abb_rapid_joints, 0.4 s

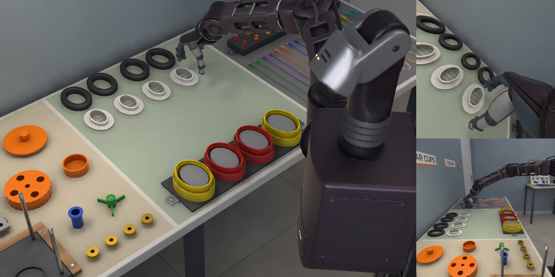R joints 86 92 -108 69 77 -36 34, 373 -662 65, 0 0 -100, 71 -71 0, 68, tips 13 -1 105, 20 80 105, 5 80 106, -8 34 55, -18 33 50. Torso joints 628. Base. Camera 206 718 1061, 7 -74 -67, -100 -8 -1
MoveAbsJ [85.9,91.9,-107.6,68.7,77.3,-36.4,33.6], vmax, fine, tool0;
g_MoveTo 67.9;
Set_thumb [12.6,-0.9,104.5];
Set_index [19.8,79.6,105.5];
Set_middle [5.3,79.6,105.5];
Set_ring [-8.0,34.1,55.2];
Set_little [-18.1,33.1,49.8];
Set_torso [627.8];
Set_base [0.0,0.0,0.0];

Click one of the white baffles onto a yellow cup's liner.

MoveAbsJ [85.8,91.7,-107.7,68.4,77.6,-36.3,33.4], vmax, fine, tool0;
g_MoveTo 68.1;
Set_thumb [12.6,-0.6,104.2];
Set_index [19.8,79.1,105.4];
Set_middle [5.3,80.2,105.5];
Set_ring [-8.1,34.1,55.0];
Set_little [-18.0,33.1,49.9];
Set_base [-0.4,0.2,0.0];
